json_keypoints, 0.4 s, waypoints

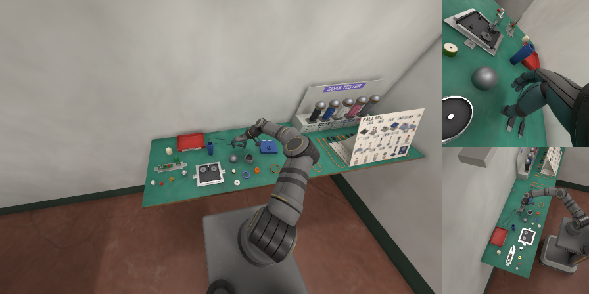R 564 -72 844, 3 -1 -100, 35 94 0, 44, tips 13 11 105, 20 68 106, 6 68 105. Base. Camera 14 146 1557, 62 -12 -78, -18 -98 0
{"arm": {"points": [559.5, -70.3, 963.7, 552.5, -101.5, 843.7, 574.7, -41.9, 843.8], "thumb": [12.8, 11.4, 104.5], "index": [20.2, 67.6, 105.5], "middle": [5.8, 67.8, 105.2]}, "base": [0.0, 0.0, 0.000]}

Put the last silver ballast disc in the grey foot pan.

{"arm": {"points": [560.1, -71.6, 963.3, 552.9, -102.6, 843.3, 575.3, -42.7, 843.5], "thumb": [12.8, 11.2, 104.5], "index": [20.2, 67.8, 105.5], "middle": [5.7, 67.9, 105.2]}, "base": [49.9, -94.9, 0.000]}
